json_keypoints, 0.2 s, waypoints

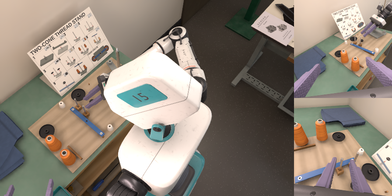R 504 -60 136, 48 60 -64, 78 -63 0, 36. L 367 375 317, 56 -63 -54, -75 -67 1, 128. Base. Camera -78 318 1334, 25 -41 -88, -84 -54 1
{"right": {"points": [445.6, -131.3, 213.3, 481.7, -42.1, 136.3, 525.5, -77.6, 136.4]}, "left": {"points": [299.9, 450.5, 382.0, 311.7, 325.8, 317.3, 422.0, 424.5, 316.6]}, "base": [0.0, 0.0, 0.000]}

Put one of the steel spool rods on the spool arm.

{"right": {"points": [446.0, -129.7, 204.8, 481.5, -37.3, 131.4, 526.3, -71.6, 131.6]}, "left": {"points": [299.9, 450.5, 381.9, 311.7, 325.7, 317.2, 422.0, 424.4, 316.4]}, "base": [0.2, 0.1, 0.000]}
